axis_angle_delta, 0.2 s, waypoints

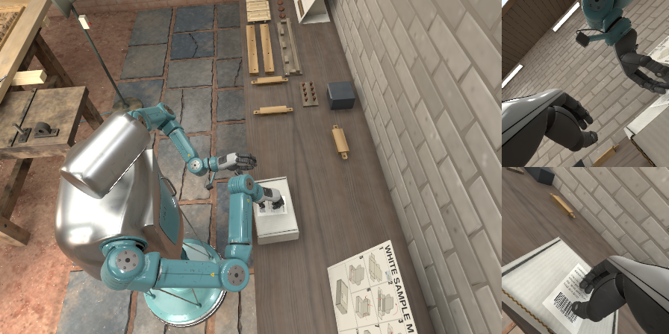R 486 6 936, -7 0 -100, 100 -4 -7, 27, tips 15 26 124, 21 68 125, 4 68 125. L 454 180 963, 88 -11 -45, -45 5 -89, 15, tips 15 -32 124, 21 -61 126, 4 -62 126. Base. Camera 389 -546 2058, 5 55 -83, 98 -17 -6

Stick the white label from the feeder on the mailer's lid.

right position: 0.0 0.0 -0.7; rotation: -0.08 -0.97 -0.22 0.4; gripper: 2.6; thumb: 0.0 0.0 0.0; index: 0.0 0.1 0.0
left position: 0.0 0.0 0.0; gripper: 1.5; thumb: 0.0 0.0 0.0; index: 0.0 0.0 0.0; middle: 0.0 0.0 0.0
base: 0.0 0.0 0.0
